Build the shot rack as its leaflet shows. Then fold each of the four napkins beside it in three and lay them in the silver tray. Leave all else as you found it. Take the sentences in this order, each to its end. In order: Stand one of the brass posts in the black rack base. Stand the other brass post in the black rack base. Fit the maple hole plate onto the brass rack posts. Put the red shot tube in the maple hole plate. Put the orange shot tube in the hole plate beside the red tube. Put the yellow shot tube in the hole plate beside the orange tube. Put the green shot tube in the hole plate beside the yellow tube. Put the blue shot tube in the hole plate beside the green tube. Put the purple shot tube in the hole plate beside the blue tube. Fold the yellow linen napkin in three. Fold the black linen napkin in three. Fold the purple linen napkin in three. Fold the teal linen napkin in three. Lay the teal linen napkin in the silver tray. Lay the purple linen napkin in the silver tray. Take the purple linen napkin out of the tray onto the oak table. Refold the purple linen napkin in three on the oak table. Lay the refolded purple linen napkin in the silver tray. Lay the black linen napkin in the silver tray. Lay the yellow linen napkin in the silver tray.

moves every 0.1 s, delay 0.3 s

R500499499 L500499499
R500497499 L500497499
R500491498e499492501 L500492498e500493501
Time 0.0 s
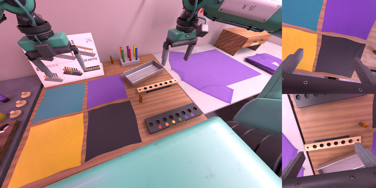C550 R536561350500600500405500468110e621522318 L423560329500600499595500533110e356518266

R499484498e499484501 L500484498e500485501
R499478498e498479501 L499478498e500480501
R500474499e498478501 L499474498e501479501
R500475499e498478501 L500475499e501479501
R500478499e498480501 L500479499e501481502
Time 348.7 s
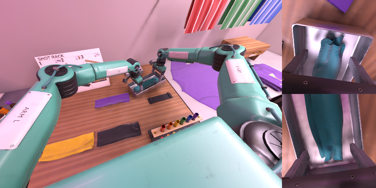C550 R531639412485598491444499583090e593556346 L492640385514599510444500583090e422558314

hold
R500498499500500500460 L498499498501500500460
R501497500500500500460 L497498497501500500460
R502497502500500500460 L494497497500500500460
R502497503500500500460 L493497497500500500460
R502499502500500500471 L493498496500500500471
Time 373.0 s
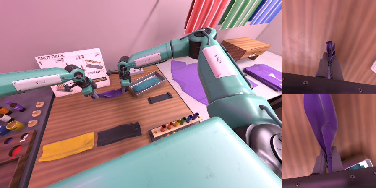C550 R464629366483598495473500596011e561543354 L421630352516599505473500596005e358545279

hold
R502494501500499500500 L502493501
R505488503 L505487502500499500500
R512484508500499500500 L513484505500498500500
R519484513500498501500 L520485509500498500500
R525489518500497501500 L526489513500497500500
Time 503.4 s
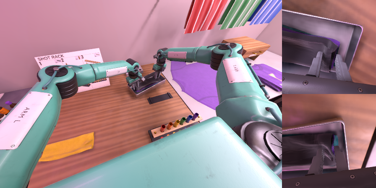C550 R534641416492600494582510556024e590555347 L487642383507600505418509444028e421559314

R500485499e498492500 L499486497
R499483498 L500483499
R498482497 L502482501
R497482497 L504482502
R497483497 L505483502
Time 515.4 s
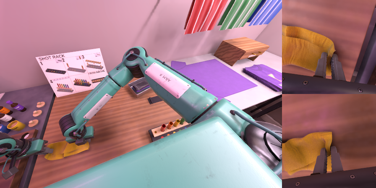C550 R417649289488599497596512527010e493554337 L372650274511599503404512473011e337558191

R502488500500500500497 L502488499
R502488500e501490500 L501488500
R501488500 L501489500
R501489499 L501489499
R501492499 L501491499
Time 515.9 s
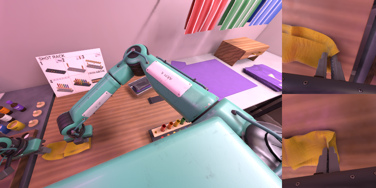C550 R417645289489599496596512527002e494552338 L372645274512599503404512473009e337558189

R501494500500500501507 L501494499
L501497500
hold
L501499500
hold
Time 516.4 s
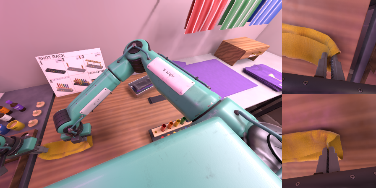C550 R417640289488599496596513527002e495548338 L372640274512599503404512473009e338558187

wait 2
R502497499 L501497500
R502494500 L501494500
R501491501 L501491500
R501489501 L502489500
R501488501 L502487501
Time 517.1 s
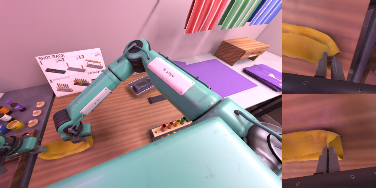C550 R417639289488599496596513527002e495548338 L372640274512599503404512473009e338558187

R501487501 L501486501
R501487501 L501487501
R501488501 L501488501
R501490501 L501490501
R502493501 L501493501
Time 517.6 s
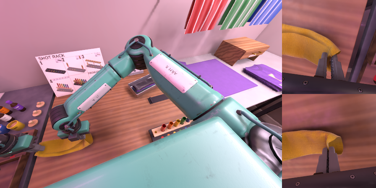C550 R417634290488599496596513527002e496545339 L372634275512599503404512473009e338558186

hold
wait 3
R501499499
L502498500
R502495502 L502495502
R503491507 L503490505
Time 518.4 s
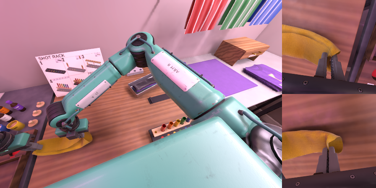C550 R417630290488599496596513527002e497542339 L372631276512599503404512473009e338558186

R503485512500499500500 L504485510
R504481515 L505480515
R505478518 L505478517500499500500
R506478518 L505477517
R507479519501499500500 L508478518
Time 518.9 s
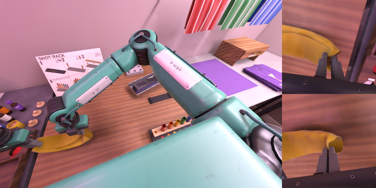C550 R418627293488599496595513527002e500541341 L373627278512599503404512473009e338557189

R510481521 L511481519500499500500
R514485522500499500500 L514485520
R517489523500498500500 L517489521500498500500e496488529
R519493522 L520493520e497487530
R521497521500499500500 L522496519501499500500
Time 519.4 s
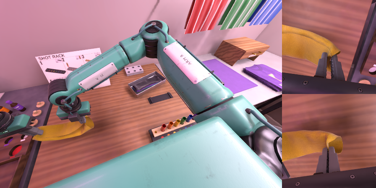C550 R422615305488599497595512528002e509535344 L377615289512599503405512472009e335553200

R522499521500498500500 L523498518501499500500
R522499521 L523498518500498500500
R522499520500499500500 L523499519500498500500
R521499521500498500500 L523499519
R521499521500498500500 L523498518500499500500
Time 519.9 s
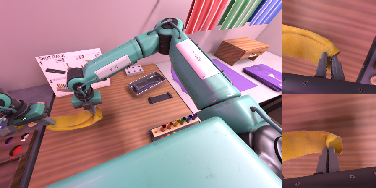C550 R432613317488599496594512531002e522534349 L388613300512599504406512469009e334548216

R522499520 L523498518500498500500
R522499521500499500500 L523499518e506492532
R522499521500498500500 L523499519501498500500
R522499521500498500500 L523498519
R522499521501498500500e524500502 L523498518500499500500
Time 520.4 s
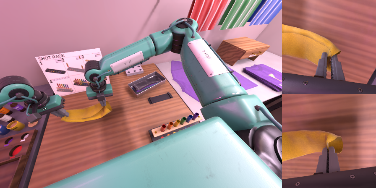C550 R444613328488599496593513534002e537535353 L400613310512599504407512466009e336545233

R522499521e523499501 L523499518500498500500
R522499520500499500500 L522499518
R522499521500498500500 L523498518500499500500
R522499521 L523498519500498500500
R521499521500499500500 L523499519
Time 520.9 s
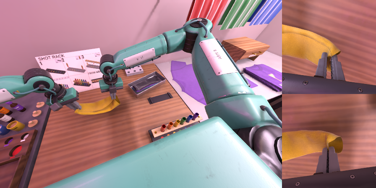C550 R454613339488599496592512537002e550536354 L411613319511599504408512463009e341542250

R520499519500499500500 L521499517501499500500e515497527
R513499512 L513499510e510495516
L505499502e504498506
hold
R499499498
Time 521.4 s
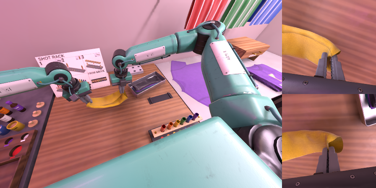C550 R466613350488599495591513539002e563537353 L423613330511599505409512461009e348541264

hold
L501499500
hold
hold
R509499508500499500500 L510499507500499500500
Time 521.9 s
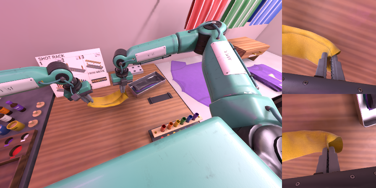C550 R467613351489599495591512539002e564537353 L424613330511599505409513461009e349540266

R518499517500498500500 L519499515500498500500
R523499522500498501500 L524499519
R522499522 L524499519500498501500
R521499521501499500500 L523498518
R521499520501498500500e514502497 L522498518500498500500
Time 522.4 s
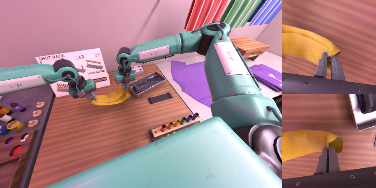C550 R472613356489599495590512541002e568538353 L429613334511599505409513459009e352540270

R521499520500498500500e513502497 L521498518
R521499521500499500500e513503497 L521499519500499500500
R521499521500499500500 L522499519501498500500
R520499520500498500500 L522499518
R520499520501498500500 L522499518500499500500
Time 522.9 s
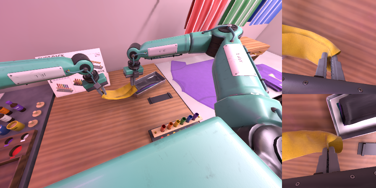C550 R483613367488599494589513543002e578539351 L441612344511599505411512457009e362540283

R520499520 L522499518500498500500
R521499521500499500500 L522498518
R520499521500498500500 L522498518501498500500e524499517
R520498521 L521499518
R520498520501498500500 L521499518501499500500
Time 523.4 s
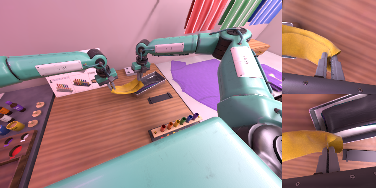C550 R494613377488599494588513545002e586541348 L452612354510599505412511454009e374540294

R520498520 L521499518500498499500
R520499520500498499500e502499499 L521498518
R520499520e502500499 L521499518501499500500
R519498520501499500500e503502499 L521499518501498500500
R520499520501498500500 L522499518
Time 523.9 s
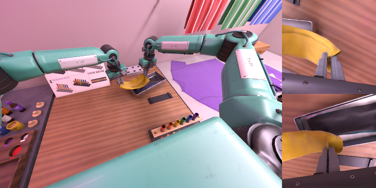C550 R505612389488599494587513548002e592543346 L464612364510599506413512452009e387541302

R520499520 L522498518500498500500
R520499520500499500500 L521498518
R520499521500499500500 L521498518501499500500
R520499520501498500500 L521499518501498500500
R519500519501498500500 L521500517
